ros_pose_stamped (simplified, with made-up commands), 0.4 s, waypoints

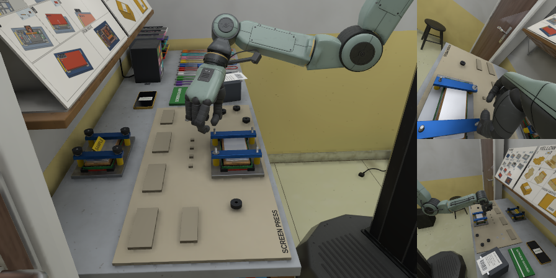R 599 -133 85, 3 1 -100, 76 65 3, 11, tips 22 35 129, 23 78 131, 8 52 89, -13 49 79. Base. Camera 853 602 504, -28 -82 -50, -94 34 -3
pose: {position: {x: 0.5990, y: -0.1334, z: 0.0848}, orientation: {x: 0.417, y: 0.909, z: 0.010, w: 0.012}}
gripper: {position: 0.0108}
thumb: {thumb_x: 0.0224, thumb_y: 0.0352, thumb_z: 0.1287}
index: {index_x: 0.0234, index_y: 0.0775, index_z: 0.1307}
middle: {middle_x: 0.0081, middle_y: 0.0525, middle_z: 0.0891}
ring: {ring_x: -0.0132, ring_y: 0.0486, ring_z: 0.0793}
base: {forward: 0.0000, left: 0.0000, turn_left: 0.000}

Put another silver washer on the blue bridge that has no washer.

pose: {position: {x: 0.5707, y: -0.2715, z: 0.0611}, orientation: {x: 0.417, y: 0.909, z: 0.008, w: 0.008}}
gripper: {position: 0.0105}
thumb: {thumb_x: 0.0224, thumb_y: 0.0353, thumb_z: 0.1287}
index: {index_x: 0.0234, index_y: 0.0775, index_z: 0.1306}
middle: {middle_x: 0.0081, middle_y: 0.0529, middle_z: 0.0886}
ring: {ring_x: -0.0132, ring_y: 0.0486, ring_z: 0.0794}
base: {forward: 0.0000, left: 0.0000, turn_left: 0.001}
